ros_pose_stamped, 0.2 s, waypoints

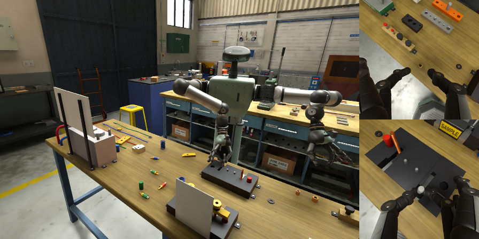R 499 57 71, 56 23 -79, 47 -88 8, 3, tips 0 -10 144, 23 78 145, 0 10 146, -23 83 143. L 524 495 190, 53 21 -82, 37 -93 0, 35, tips 0 27 145, 23 -102 129, 0 -26 146, -23 -102 129. Base. Camera 1442 155 655, -87 -35 -35, -38 93 2
right_pose: {position: {x: 0.4993, y: 0.0569, z: 0.0710}, orientation: {x: -0.915, y: -0.243, z: -0.319, w: 0.040}}
right_gripper: {position: 0.0028}
right_thumb: {thumb_x: 0.0000, thumb_y: -0.0102, thumb_z: 0.1439}
right_index: {index_x: 0.0230, index_y: 0.0783, index_z: 0.1446}
right_middle: {middle_x: 0.0000, middle_y: 0.0103, middle_z: 0.1456}
right_ring: {ring_x: -0.0230, ring_y: 0.0825, ring_z: 0.1435}
left_pose: {position: {x: 0.5243, y: 0.4949, z: 0.1897}, orientation: {x: -0.938, y: -0.177, z: -0.294, w: 0.056}}
left_gripper: {position: 0.0351}
left_thumb: {thumb_x: 0.0000, thumb_y: 0.0272, thumb_z: 0.1447}
left_index: {index_x: 0.0230, index_y: -0.1024, index_z: 0.1292}
left_middle: {middle_x: 0.0000, middle_y: -0.0256, middle_z: 0.1462}
left_ring: {ring_x: -0.0230, ring_y: -0.1024, ring_z: 0.1292}
base: {forward: 0.0000, left: 0.0000, turn_left: 0.000}

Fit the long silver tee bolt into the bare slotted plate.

right_pose: {position: {x: 0.5074, y: 0.0554, z: 0.0721}, orientation: {x: -0.912, y: -0.245, z: -0.326, w: 0.039}}
right_gripper: {position: 0.0000}
right_thumb: {thumb_x: 0.0000, thumb_y: 0.0083, thumb_z: 0.1341}
right_index: {index_x: 0.0230, index_y: 0.0782, index_z: 0.1446}
right_middle: {middle_x: 0.0000, middle_y: -0.0184, middle_z: 0.1287}
right_ring: {ring_x: -0.0230, ring_y: 0.0822, ring_z: 0.1436}
left_pose: {position: {x: 0.5244, y: 0.4950, z: 0.1898}, orientation: {x: -0.938, y: -0.177, z: -0.294, w: 0.056}}
left_gripper: {position: 0.0357}
left_thumb: {thumb_x: 0.0000, thumb_y: 0.0279, thumb_z: 0.1446}
left_index: {index_x: 0.0230, index_y: -0.1026, index_z: 0.1291}
left_middle: {middle_x: 0.0000, middle_y: -0.0257, middle_z: 0.1462}
left_ring: {ring_x: -0.0230, ring_y: -0.1026, ring_z: 0.1291}
base: {forward: 0.0001, left: -0.0001, turn_left: -0.001}
